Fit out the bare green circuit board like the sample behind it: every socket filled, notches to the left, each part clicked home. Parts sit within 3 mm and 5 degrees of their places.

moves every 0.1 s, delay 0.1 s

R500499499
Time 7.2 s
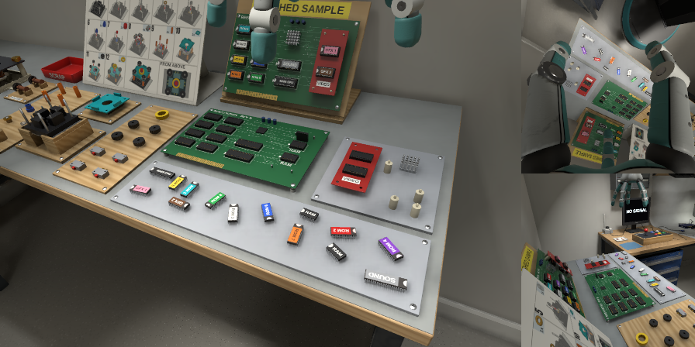C540 R510522332500600500433500574158t500410647i585472647m553573647r447573647l415472647e438413277

Ri502499499l498499499
Ri510497495l490497495
R499499498i519494489l481494489
Ri518494489l482494489
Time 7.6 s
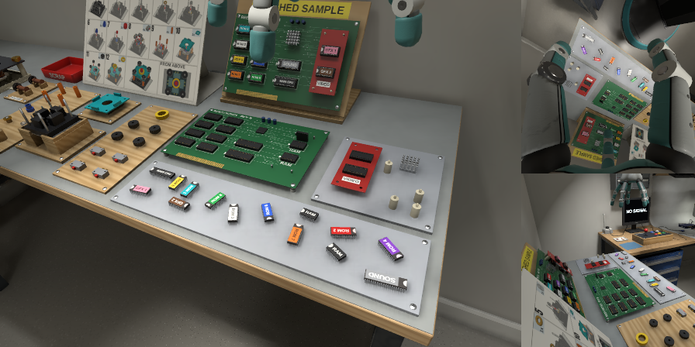C540 R510522332500600500433500574158t500410647i594469642m553573647r447573647l406469642e438413277

Ri516495489l484495489
Ri512496491l488496491
hold
hold
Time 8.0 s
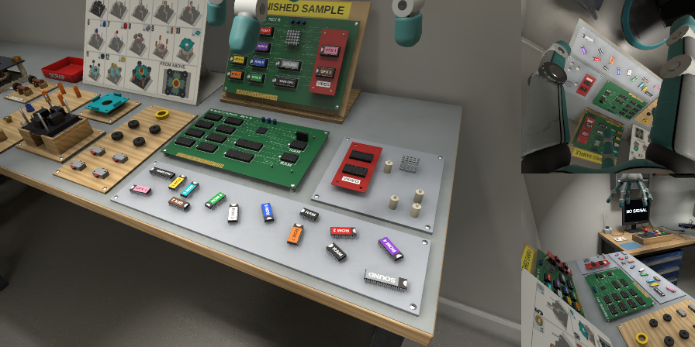C540 R510522332500600500433500574158t500410647i612464630m553573647r447573647l388464630e438413277

R500501499
R499507499500498500500t500504500m498497500r502497500
R499515499500497500500t500507500m496494500r504494500
R499520500500496500500t500510500m494492500r506492500
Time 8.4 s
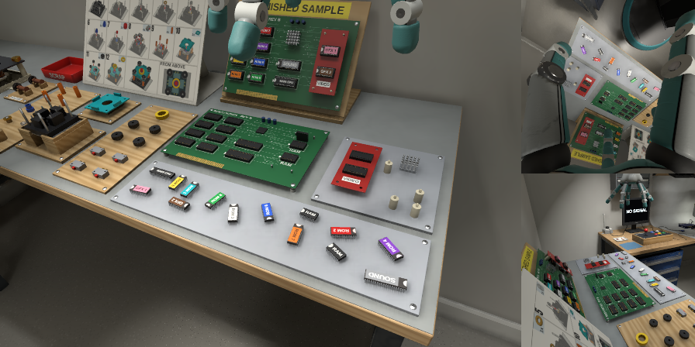C540 R510524332500600500431500573158t500412647i613463629m551571647r449571647l387463629e438413278

R499522500500495500500t500510500m494492500r506492500
R499522500501495500500t500509500m494492500r506492500
R499522499501496500500t500507500m494492500r506492500
R498522499500496500500t500505500m494491500r506491500
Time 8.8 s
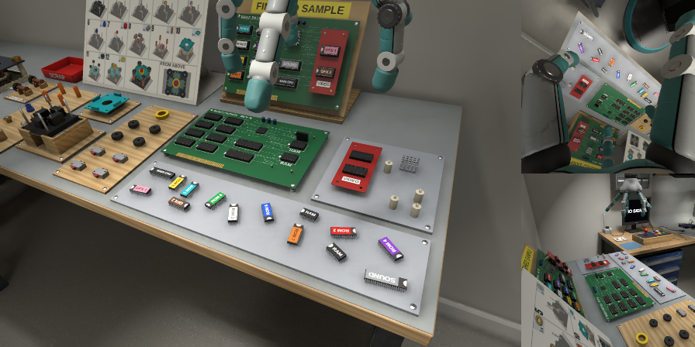C540 R510536332500600500426500568131t500426647i613463629m543559647r457559647l387463629e443415281

R498522500500495500500t500505500m494491500r506491500
R499522500500495499500t500506500m494491500r506491500
R499522500500496499500t500507500m493491500r507491500
R499522499500496500500t500508500m493491500r507491500
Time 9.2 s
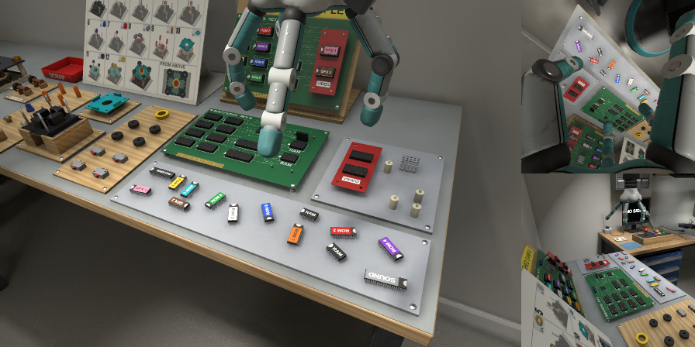C540 R509546333500600499422500562108t500433647i613463629m535548647r465548647l387463629e448417285

R499522499501495500500t500508500m493491500r507491500
R499523500501495500500t500508500m493491500r507491500
R499523500500496500500t500508500m493491500r507491500
R499522500500496500500t500509500m493490500r507490500
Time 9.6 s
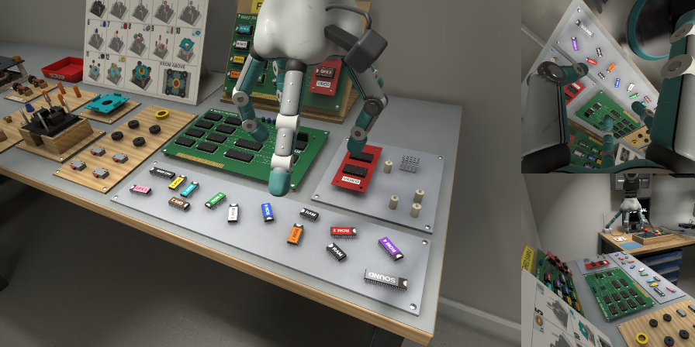C540 R509556333500600500418500557084t500443647i613463629m527538647r473538647l387463629e453421289

R498522500500495500500t500510500m493490500r507490500
R498522500500495500500t500510500m493490500r507490500
R499522500501495499500t500511500m493490500r507491500
R499522500501496499500t500511499m493490499r507490499
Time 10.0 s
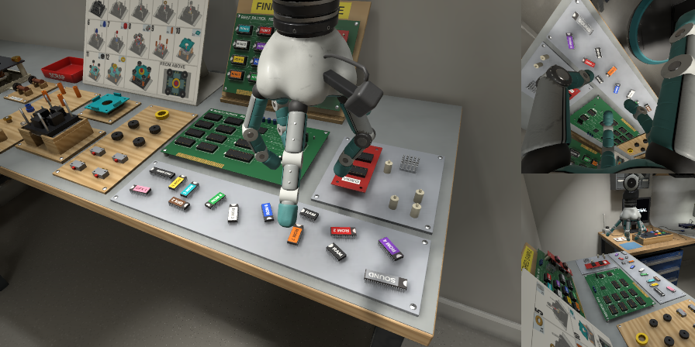C540 R509566334500600500414500550056t500456647i613463629m519526647r481526647l387463629e458425294

R499522500500496500500t500511499
R499522501500496500500t500511500m496495500
R498522502500496500500t500511500m497496500r503496500
R496521503500497500500t500511500
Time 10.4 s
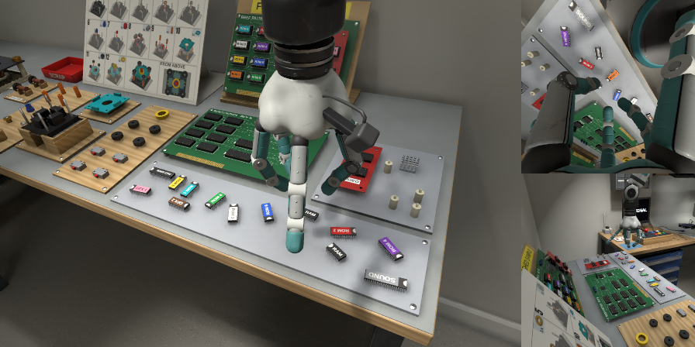C540 R508575335500600500411500546037t500468647i613463629m514519647r486520646l387463629e462429297

R495521504t500501499m498498499r501499499
R495518504t500503498i498501501m497496498r503495498l502501501
R496514504t500502500i500500499m500499500r500499500l500500499
R498507502i501500499m501501501r500500501l499500499
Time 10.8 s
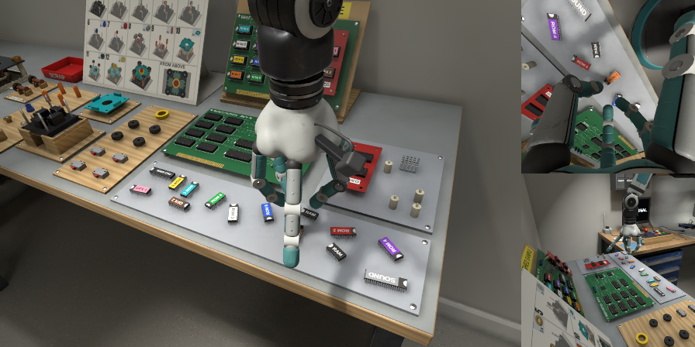C540 R506585337500600499410500544026t500476645i611464630m511515646r488515645l389464630e466435303

R499502500t500502501
Rt500500499m500500499r501500500
Rt500503498i497501503m497497498r503497498l503501503
Rt500502501i500500501m500501500r500501500l500500501
Rt500501500i499500501m499499500r501499499l501500501
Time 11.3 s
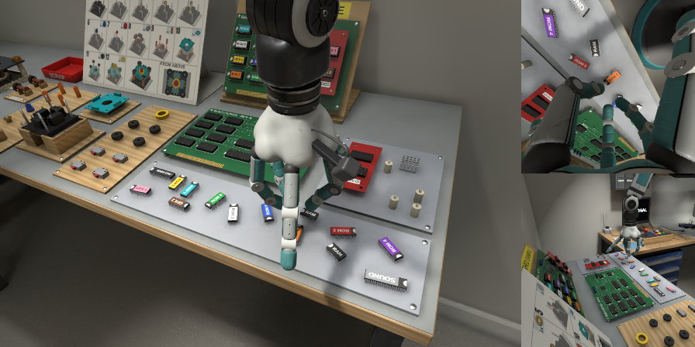C540 R506585337500600500410500544023t500478645i612464630m511515645r489515646l388464630e466435303

Rt500504499i496501503m498497499r502497499l504501503
Rt500500501i500500499m501501501r499501501l500500499
Ri504499496l496499496
Ri504499497l496499497
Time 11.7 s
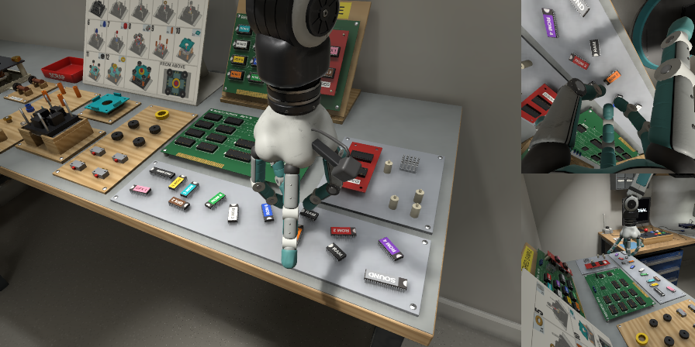C540 R506585337500600500410500544022t500480646i608465634m511515646r490515646l392465634e466435303

R500498498i504499496l496499496
Ri504499496l496499497
Ri502499498l498499498
hold
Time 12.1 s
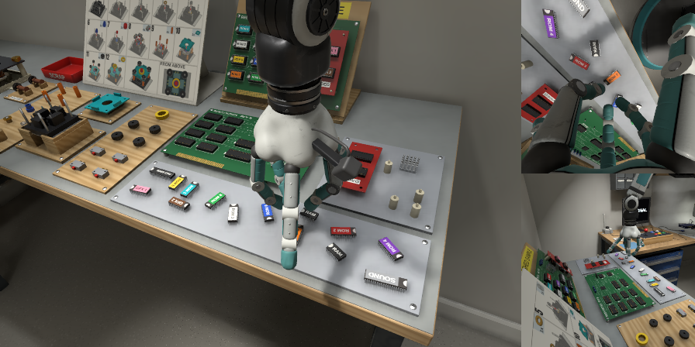C540 R506585337500600500410500544025t500479647i612464630m512517647r488517647l387464629e466435303

hold
R499506496501498500500l499500499
R497513493501496500500
R496521492500496500500
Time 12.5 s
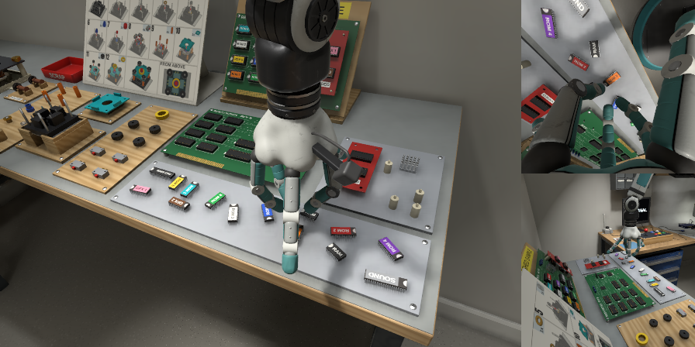C540 R505588336500600500409500541025t500479647i613463629m512517647r488517647l388464630e467437304

R497524493500496500500l498499498
R498521494
R499514497
R500506498l500500499
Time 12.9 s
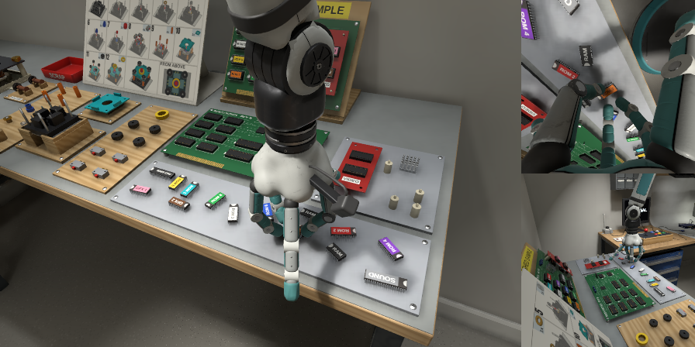C540 R504597334500600500407500538025t500479647i613463629m512517647r488517647l387463629e471441306

hold
R500499499
hold
Rl498499498
Rl498499498
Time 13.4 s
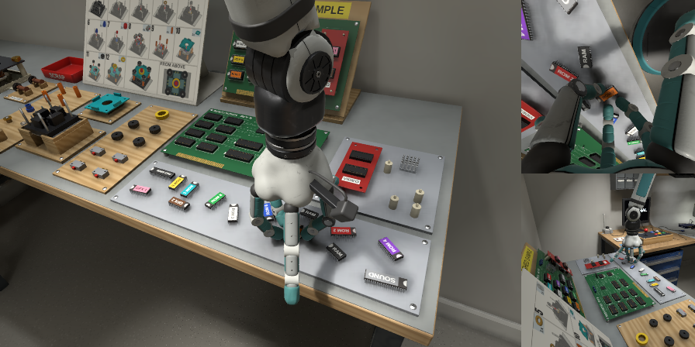C540 R505598334500600500407500538025t500479647i613463629m512517647r488517647l392465633e472442307

R500500499
R500501499l496499496
R500502499
R499503499l497499498
R499503499
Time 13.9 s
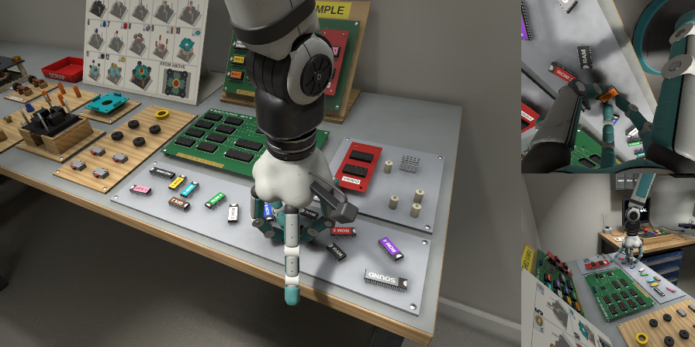C540 R505599334500600500407500538025t500479647i613463629m512517647r488517647l391464633e472443307

R500499499l496499496
hold
hold
hold
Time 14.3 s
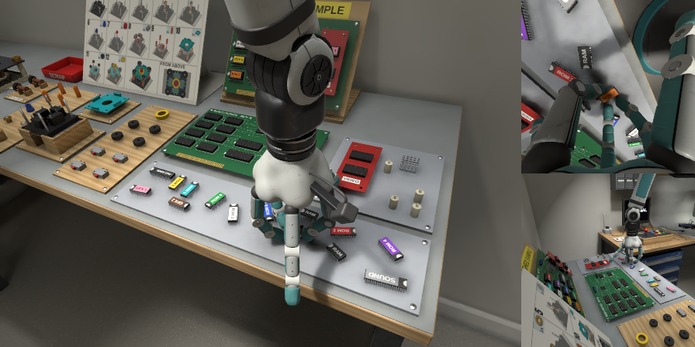C540 R505599334500600500407500538025t500479647i613463629m512517647r488517647l387463629e472443307

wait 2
R499500498
hold
R499501499
hold
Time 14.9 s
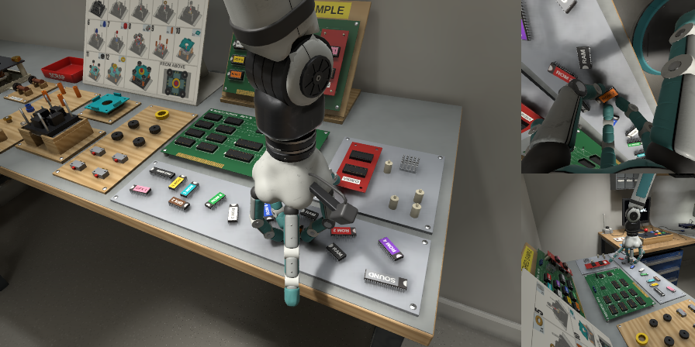C540 R505599334500600500407500538025t500479647i613463629m512517647r488517647l387463629e472443307

R500500499500499500500
hold
Rt500500499
hold
Rt500499500m501501500
hold
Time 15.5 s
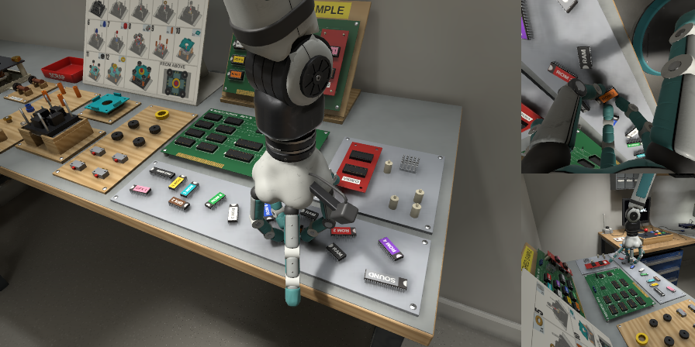C540 R505599334500600500407500537025t500479646i613463629m512517646r488517646l387463629e472443307

Rt500500501m499499500r501499500
Rt500504500m497496500r502496500
Rt500505500
Rt500505500m497496500r503496500
Rt500505500m497496500r503496500
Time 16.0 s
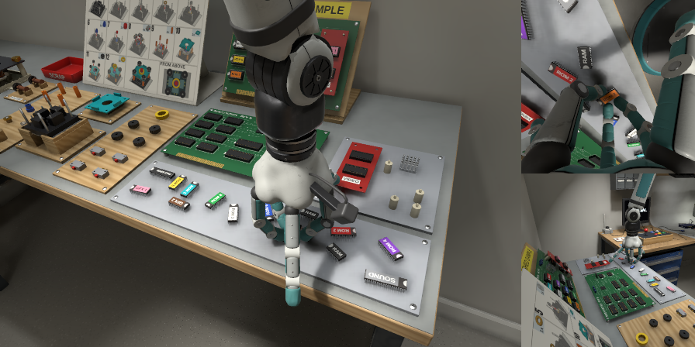C540 R505599334500600500407500537017t500483647i613463629m510513647r490513647l387463629e472443307

Rt500499500m497496500r502498500
Rt500502499m499498499r501498499
Rt500506497i498501502m498497497r503496497l503501503
R500501499t500510495i495502505m497495496r504495496l506502505
Rt500510495i494502505m496494496r503494496l506502505
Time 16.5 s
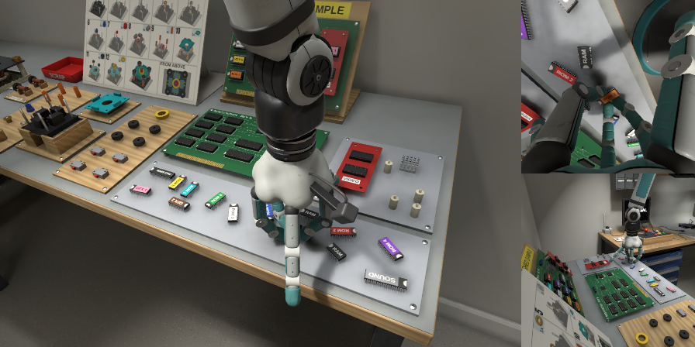C540 R505599334500600500407500537013t500484647i611464631m508512646r492512646l390464631e472443307

R499498499i494502505l506502505
R499489499i494502505l506502505
R498477501500499500500i494502505l506502505
R489470511500492500500i494502505l506502504
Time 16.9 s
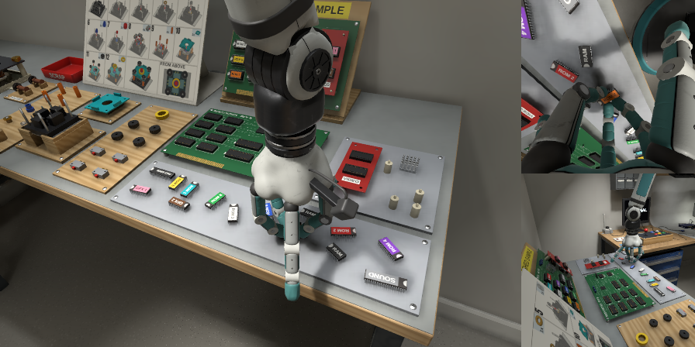C540 R504594334500600500407500537013t500485646i604466637m508512646r492512646l397467637e470440305

R479471524500484500500i496501503r503493497l506502504
R469482536500476500500m497493497l507502504
R462493543500470500500l507502504
R459499546500468500500l506502504
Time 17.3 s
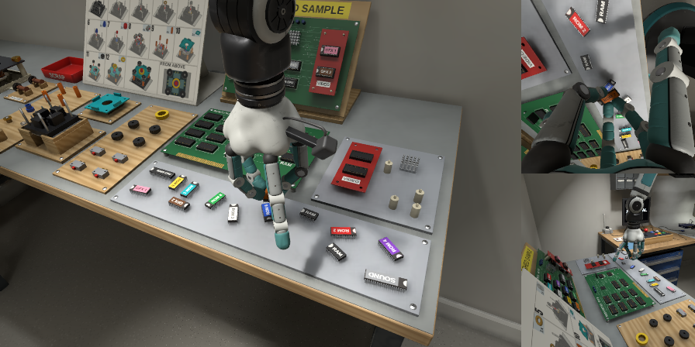C540 R492586349500600500400500504013t500485646i600467640m508512646r492511646l405469642e459435310

R460500546500469501500l506502503
R460499545501469501500
R460499545501468500500m498493496l501500500
R460499545501468500500r502493496l501500500
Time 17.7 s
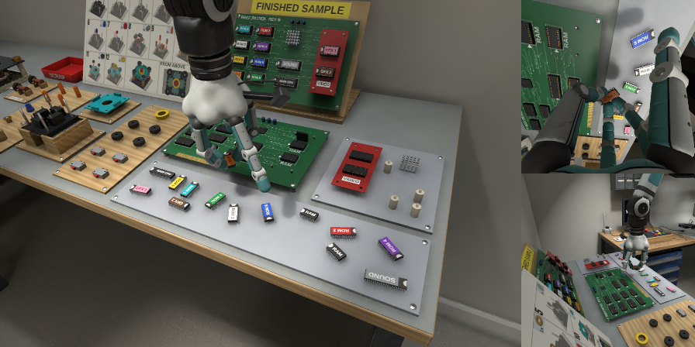C540 R477586368500600500407500463012t500485646i600467640m508511647r492511646l410471645e451437318

R460499546501469501500
R461499544500470501500
R463500542500471501500
R469504535501475501500
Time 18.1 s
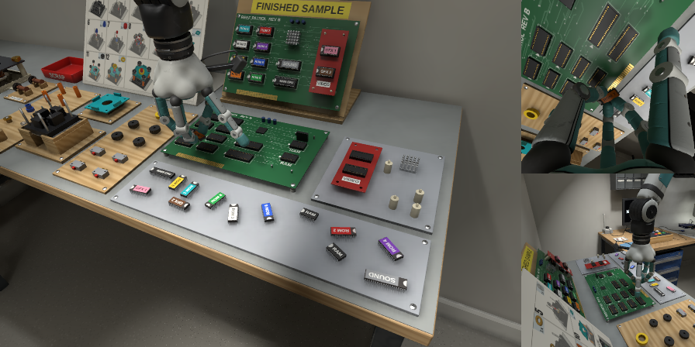C540 R459586391500600499439499421012t500485646i600467640m508511646r492511646l411471645e439444330

R476509526501481500500
R487514515501490500500
R495516505501496501500
R500510500
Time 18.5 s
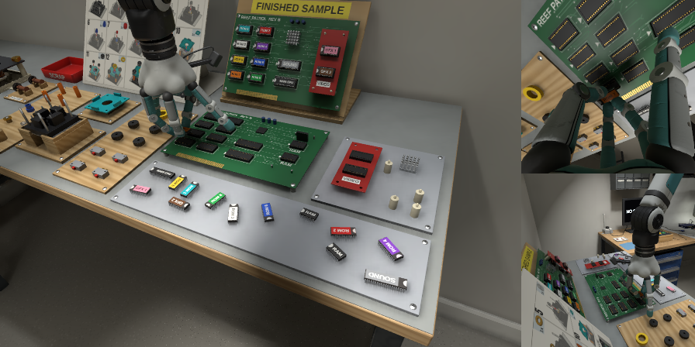C540 R452592399500600499454500411012t500485646i600467640m508511646r492511646l411471645e436450335

R500503498
hold
hold
hold
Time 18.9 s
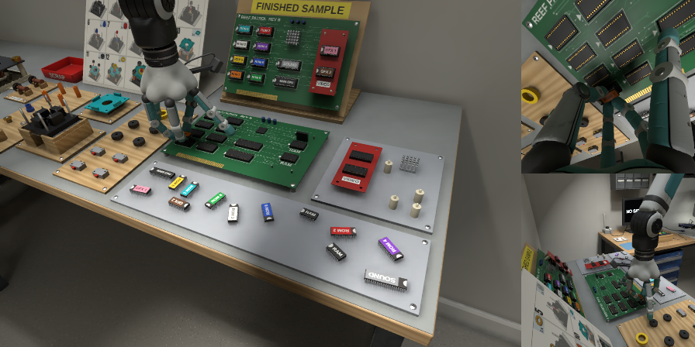C540 R452593399500600500455500411012t500485646i600467640m508511646r492511646l411471645e437452336

R501499497
R501500495
R500501495
R500501497
R500502499
